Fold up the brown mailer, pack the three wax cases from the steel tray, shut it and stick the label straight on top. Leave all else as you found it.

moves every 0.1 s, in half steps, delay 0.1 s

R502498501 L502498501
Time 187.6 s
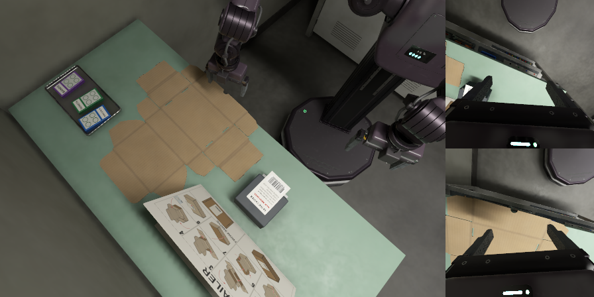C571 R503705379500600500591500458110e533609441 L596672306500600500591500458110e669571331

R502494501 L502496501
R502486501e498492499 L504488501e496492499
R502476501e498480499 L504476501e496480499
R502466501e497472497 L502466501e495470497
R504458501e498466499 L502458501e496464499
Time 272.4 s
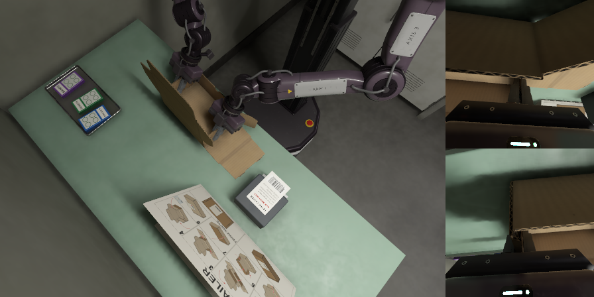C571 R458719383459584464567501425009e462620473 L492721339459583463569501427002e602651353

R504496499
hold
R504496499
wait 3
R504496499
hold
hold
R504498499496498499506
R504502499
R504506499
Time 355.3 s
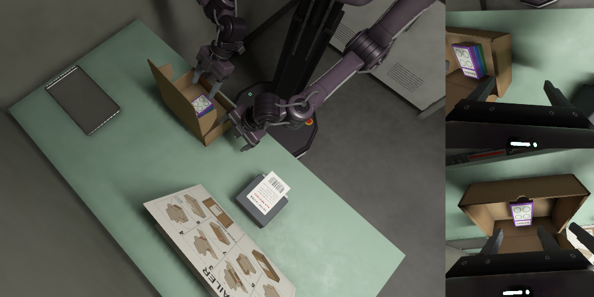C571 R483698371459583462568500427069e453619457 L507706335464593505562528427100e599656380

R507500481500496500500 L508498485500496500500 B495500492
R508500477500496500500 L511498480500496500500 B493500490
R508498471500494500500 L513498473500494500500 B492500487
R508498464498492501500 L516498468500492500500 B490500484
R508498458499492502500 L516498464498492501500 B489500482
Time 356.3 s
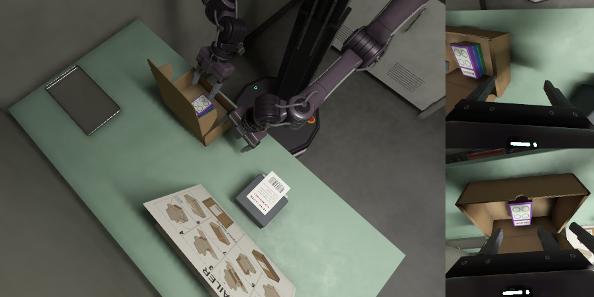C571 R482698371459583462568500427069e474636475 L507706334464593505562528427100e597656382

R510498451500492500500 L519498459500492500500 B487500480
R509496452498492501500 L518498461500492500500 B487500480
R508498458498492501500 L516498464500492500500 B489500481
R506498463500494500500 L516498468498494501500 B490500484
R505500467500494500500 L512500471500496500500 B492500487
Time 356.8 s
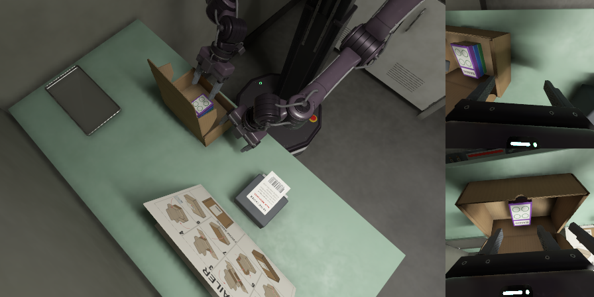C571 R483698371459583462568500427069e484642479 L508706334464593505563528427100e596655383

R505500475500496500500 L510500478500496500500 B493500489
R505498482500498500500 L506498486500496500500 B495500492
R503496489500498500500 L506498492 B497500495
L503498497
R502500501
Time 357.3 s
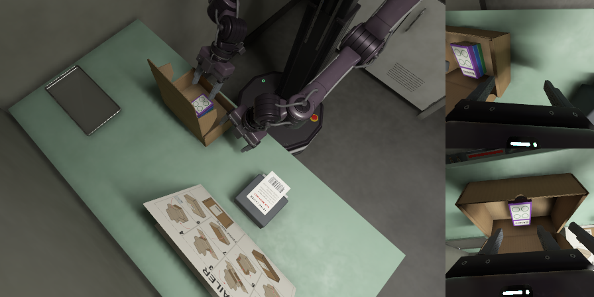C571 R483698371459583462568500427069e488643480 L508706334465593505563527427100e596655383

hold
hold
hold
R500490500501494504500 L502498501
R496482499505488509500
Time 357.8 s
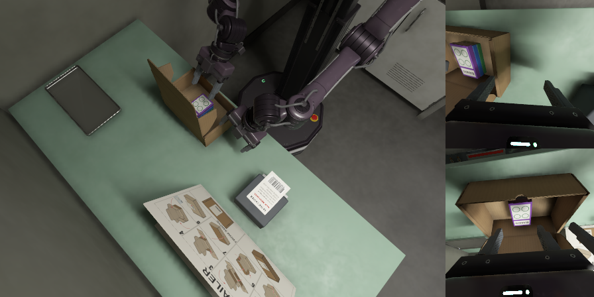C571 R483698371459583462569500427069e487643480 L508706334465593505563527427100e596655383

R489470499506478515500
R487460498508470519500
R484454496508466521500
R484454496511464522500
R482454497511464522500
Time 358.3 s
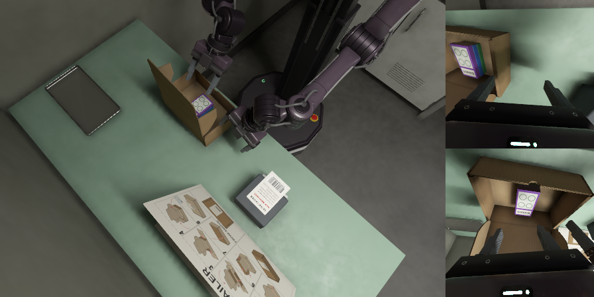C571 R479689370457579457582515445069e483639481 L507706334465593505563527427100e596655383

R482454497509464522500
R482454497509466522500
R484454496511466522500
R484452496511464522500
R485454498511464522500e479476500
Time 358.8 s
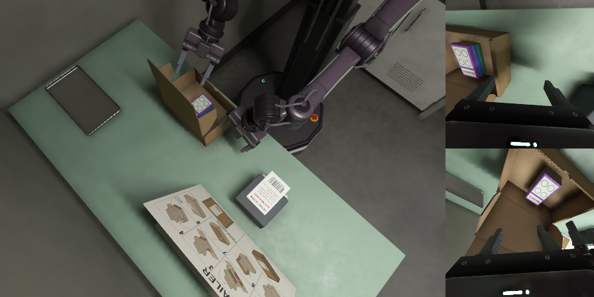C571 R473675369457574449590540481069e477633483 L507706334465593505563527427100e596655383

R484454496509466522500e477472499
R482452497509466522500e479476498
R482452497511464522500e479476498
R482454497511464522500
R484454496509466522500
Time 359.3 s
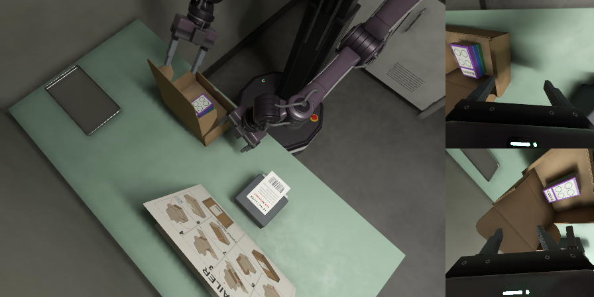C571 R468664368459571442581557512069e472627484 L507706334465593505563527427100e596655383

R484452496509466522500
R484452496511466522500
R487456498510468520500
R491468497506474515500
R493478498503484512500
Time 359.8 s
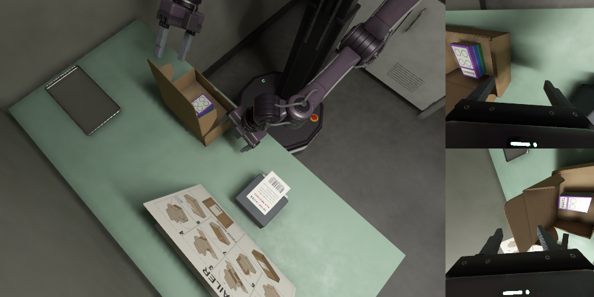C571 R463651367466569436557569544069e467618485 L507706334465593505563527427100e596655383

R498488501502492506500
hold
hold
hold
R500506494 L508502506500496500500
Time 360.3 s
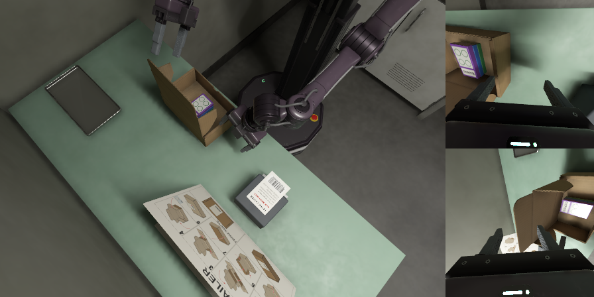C571 R462649367467568435552571548069e466617485 L507706334465593505563527427100e596655383

R496514487500502500500 L514508512501494502500
R491526476 L512516511
R485536465 L507522504
R482540460 L504522501
R482538460 L504522501
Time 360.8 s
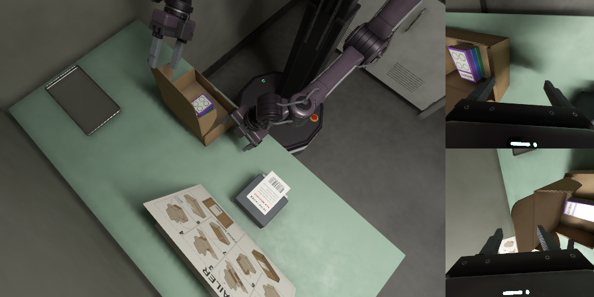C571 R458657359467568435553571547069e468621480 L509709336463593504564529429100e599656384

R487530470 L504524501
R494520481499500502476
R503514497494500508500 L506520500496498493500
R513516509488500514460
R516516512481500520460
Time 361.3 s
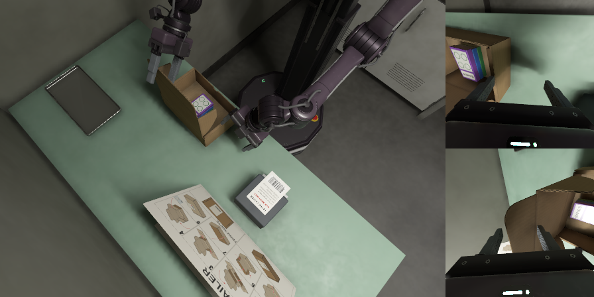C571 R458663356463563432548576544065e469623481 L509709336461592506563532429101e599656385

R516518512478500523460
R512522511476500526464
R509536508478500525490
R498528499476500526480 L506520498
R494520495477500528478
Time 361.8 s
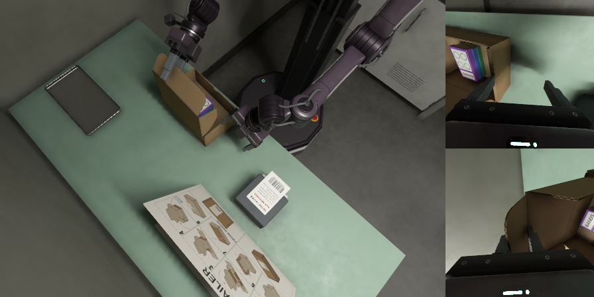C571 R460667358451536420528593525022e472626486 L509709336461592505563532429101e599656384

R494514495475500528500
R494510493475500528500
R491512492475502528500
R488508487473500527500
R488504487474500526500e523532460
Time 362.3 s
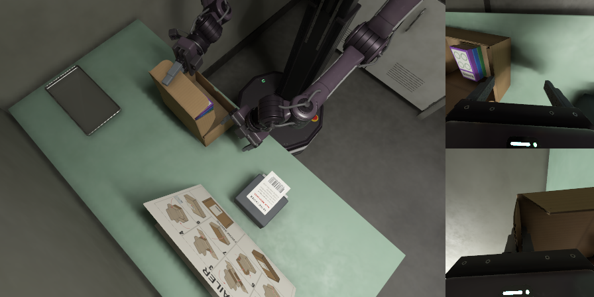C571 R458670357446503416502600502007e479636480 L509710336460592506563532429101e598656385

R491504490476500526500
R494504493481500520500
R499504496488500514500
R499502498494500508500
hold
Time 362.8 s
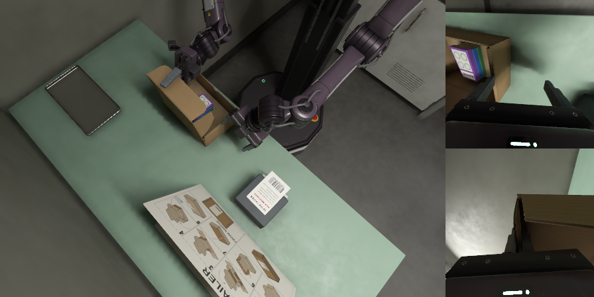C571 R457670356447482417485598488007e484642473 L509710336460592506563532429101e599656385

hold
R502502501509502487540
R506502507518502476540
R509500508520500477540
R508498506516500483540
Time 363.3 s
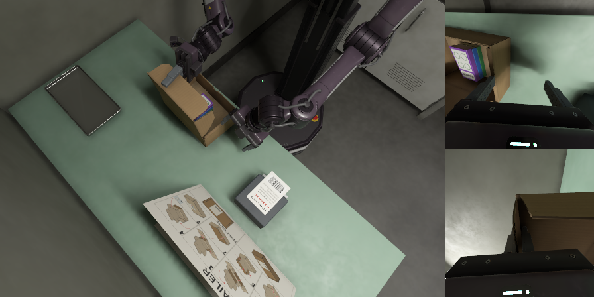C571 R458670357445497417498600498022e481638479 L509710336460592506563532429101e599656385

R507498502514500483528
R507498502514500483500
R507494504512500486500
R511494507512500486500
R511494509514500485500
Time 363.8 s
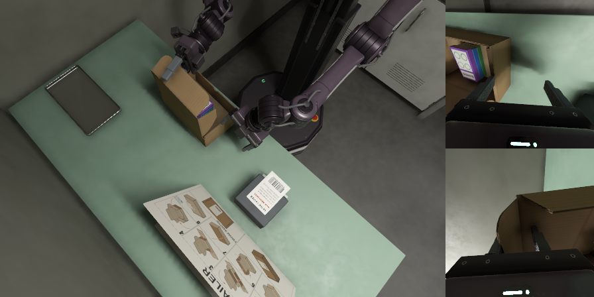C571 R461670359446516418512599511046e477633484 L509710336461592506563532429101e599656385

R513494509514500485500
R515490510512500484500
R519486513512500484500
R519484515514498485500
R519484515514498485500e482468516
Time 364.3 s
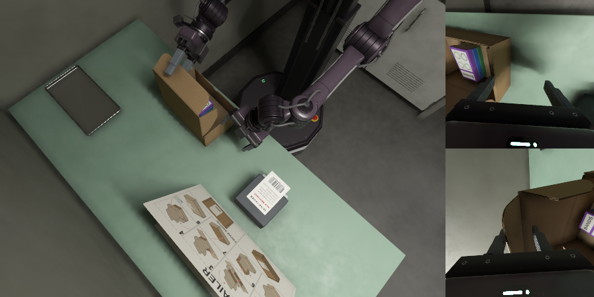C571 R464667362449533420525594522050e475628488 L509710336461592506563532429101e599656385

R521480515514500483500
R522476512514502483500
R522474512514502485500
R522476512514500485500
R519478509512500486500
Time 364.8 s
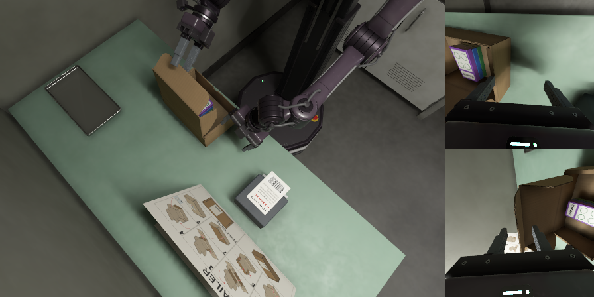C571 R470661367455550426539586534050e471621492 L509710336461592506563532429101e598656385

R520480503513502488500
R519482501516502489500
R516482499516502489500
R507480496514502490500
R497478488514502490500e512546421
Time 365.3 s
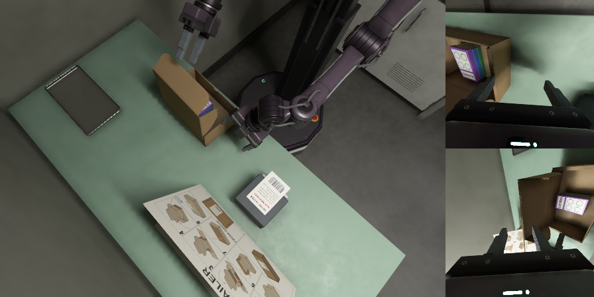C571 R474654367460564435549575544050e472627485 L509709336461592506563532429101e598656385

R491476484514504490500e499526404
R484478475513504488500e485494400
R475484466515502487500e467462412
R470506461517502489500e466450433
R468532464516502489500e475454457
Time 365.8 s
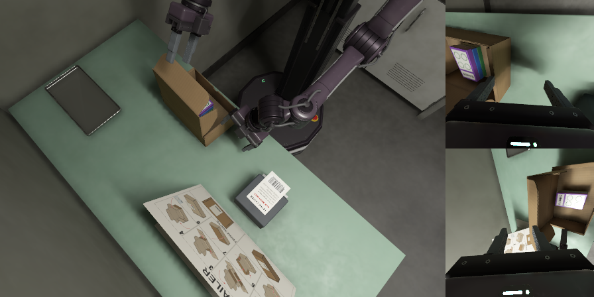C571 R468650360466576445558563551050e468623462 L509710336461592506563532429101e599656385

R483558478512500490500e486474488
R499578498508500491500e500502513
R520572519507500494500
R538556537507500494500
R545546541
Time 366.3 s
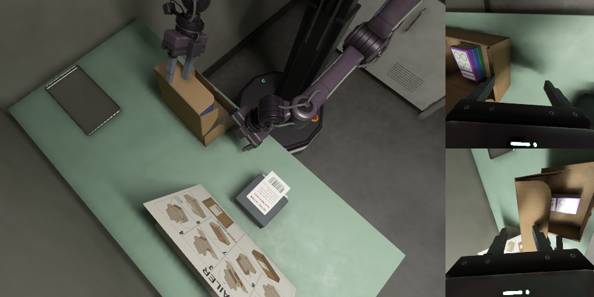C571 R470666361472583452563554556050e467622464 L509710336460592506563532429101e599656385

R545546541
R539546534
R531544528
R528546525e515514535
R528548523499500502500
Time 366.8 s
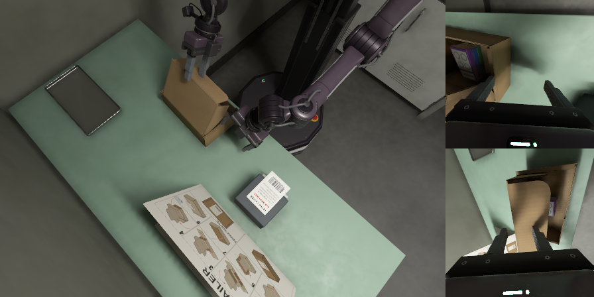C571 R480678369472583452563553556050e470626474 L509709336461592506563532429101e599656385

R525554520495500506500
R522558517493498506500
R516558512495500506500
R509554508497500505500
R506544505
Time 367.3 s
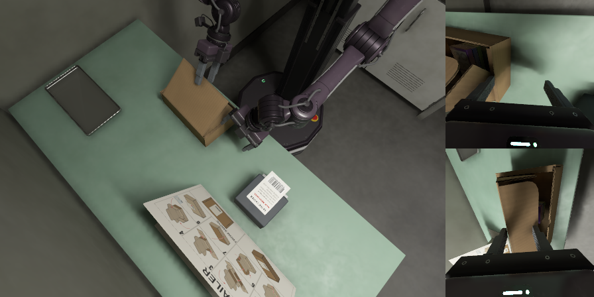C571 R485692374469580449561558554051e471626481 L509709336461592506563532429101e599656384

R503534503499500502500
R501526502501500498500
R501520502506500492500
R502516501511500488500
R505514503514500485500
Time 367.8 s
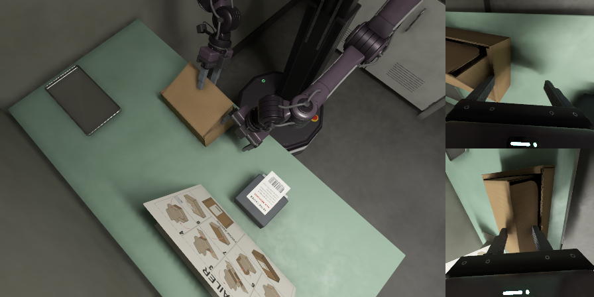C571 R486699375473584453563553557051e472628480 L509709336461592506563532429101e599656384

R511512509512500486500
R519514515508500491500
R520522517505500494500
R517530514
R509534508
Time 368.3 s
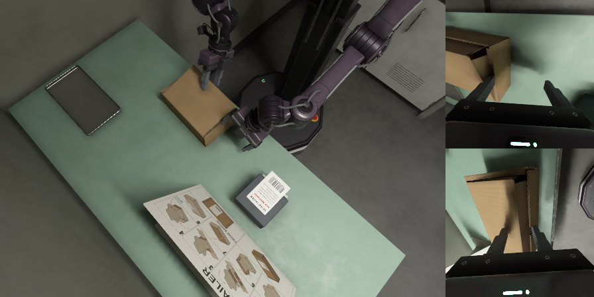C571 R489704378479588458567544560050e474630480 L509710336461592506563532429101e599656385

R505532503
R502528501
R502522499
R502512499
hold
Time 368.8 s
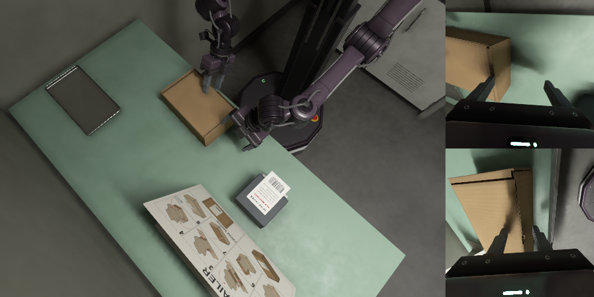C571 R490709378479588458567545559051e474631480 L509709336461592505563531429101e599656384

hold
hold
Le517502472
Le520500463
R502502501 L508514498
R502488506 L512500497e510500485
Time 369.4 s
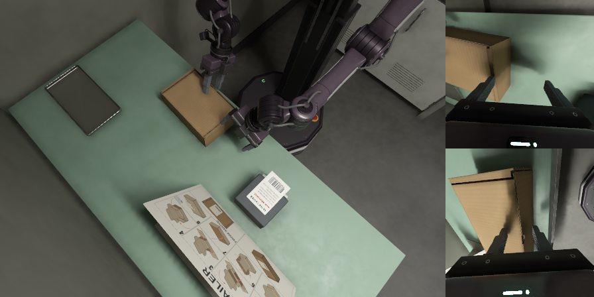C571 R490709378478588458567545559051e474631480 L509709336461592506563532429101e600656382

R500468508 L516480497
R495444510 L521452494
R485438506503500495460e487482498 L525440495493502498460
R464456492508498483460 L525460493489508497460
R441478476512498471460 L523480487482516495460
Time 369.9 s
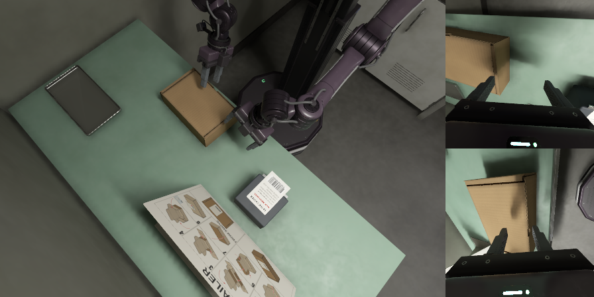C571 R487698380482590459568541561050e472628480 L513700334464593502564527428100e598656385

R428492467514498464500 L525488480475522495500
R424496462514498464500 L529492477469526495500
R427496463513496467465 L533494478467528495460
R436496469512496469500 L535496479467530495460
R454496478508498477500e489472426 L537496478467528495472
